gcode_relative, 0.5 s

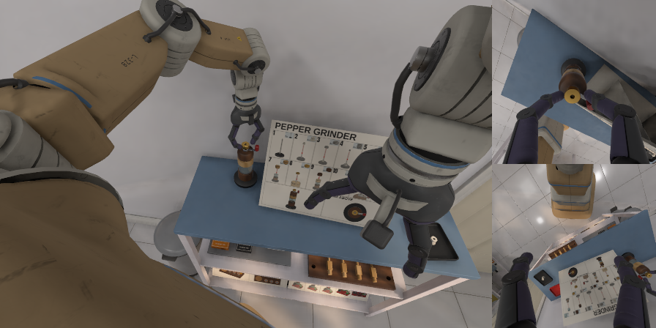R 283 29 406, 0 0 -100, 0 100 0, 126, tips 0 -74 146, 0 74 147. L 484 411 188, 0 0 -100, 92 -39 0, 31, tips 0 24 145, 0 -23 146. Base. Head 41 49. Camera 76 54 715, 49 43 -76, 66 -75 0

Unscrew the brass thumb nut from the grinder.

T2 G91 G1 X-1.5 Y-0.6 Z2.0 A0.0 B0.0 C0.0 S30.1
